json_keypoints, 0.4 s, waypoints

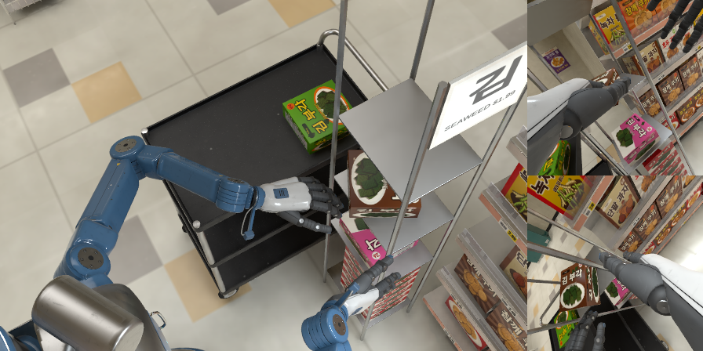R 692 -41 1181, 33 88 -33, 63 -47 -62, 66, tips 98 125 123, 48 204 137, 8 221 141, -33 210 133, -70 175 117. L 689 154 1039, 29 -21 -93, -91 25 -34, 15, tips 97 -125 123, 42 -156 170, 8 -166 180, -26 -156 172, -58 -132 148. Camera 308 -475 2728, 18 43 -88, 87 -49 -6
{"right": {"points": [652.3, -147.2, 1220.3, 665.2, -21.0, 1207.4, 719.7, -61.5, 1154.3], "thumb": [97.5, 125.0, 123.2], "index": [47.9, 203.7, 137.3], "middle": [7.8, 221.5, 140.9], "ring": [-32.8, 210.1, 132.6], "little": [-69.8, 175.4, 116.6]}, "left": {"points": [654.1, 179.4, 1151.1, 673.6, 158.3, 1033.3, 705.2, 149.7, 1045.2], "thumb": [97.4, -124.5, 122.5], "index": [41.5, -155.6, 170.4], "middle": [8.0, -165.7, 180.4], "ring": [-25.6, -155.7, 171.5], "little": [-58.4, -132.2, 147.8]}}

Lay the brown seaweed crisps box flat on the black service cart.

{"right": {"points": [652.9, -147.9, 1219.9, 665.8, -21.6, 1207.1, 720.5, -62.2, 1153.8], "thumb": [97.5, 125.0, 123.3], "index": [48.3, 207.2, 131.6], "middle": [7.8, 222.7, 138.7], "ring": [-32.8, 210.4, 132.8]}, "left": {"points": [680.4, 130.3, 1151.9, 699.2, 108.7, 1034.0, 730.8, 99.6, 1045.9], "thumb": [97.6, -124.4, 122.5], "index": [41.3, -155.3, 169.8], "middle": [8.1, -165.4, 179.8]}}
